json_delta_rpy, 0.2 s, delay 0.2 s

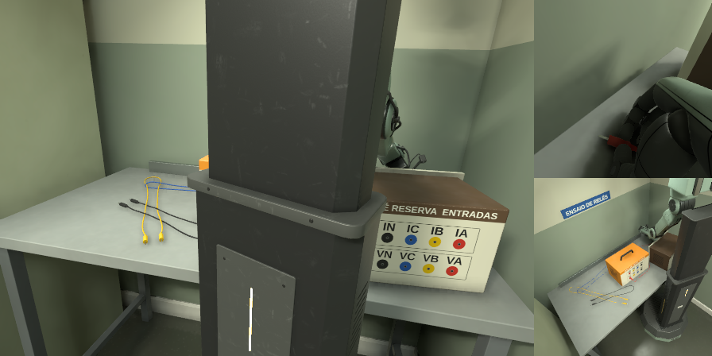R 604 -159 846, 28 -32 -90, -76 -65 0, 0, tips 23 42 127, 26 66 129, 8 52 87, -13 49 77. Base. Camera -457 -200 1271, 79 53 -31, 56 -83 4

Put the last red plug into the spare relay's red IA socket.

{"arm": {"position": {"x": 0.2, "y": 1.1, "z": 14.5}, "thumb": {"thumb_x": 0.0, "thumb_y": -2.0, "thumb_z": 2.2}, "index": {"index_x": -1.1, "index_y": 1.6, "index_z": 2.4}, "middle": {"middle_x": 0.0, "middle_y": 0.0, "middle_z": -2.4}, "ring": {"ring_x": 0.0, "ring_y": 0.5, "ring_z": -1.8}}}
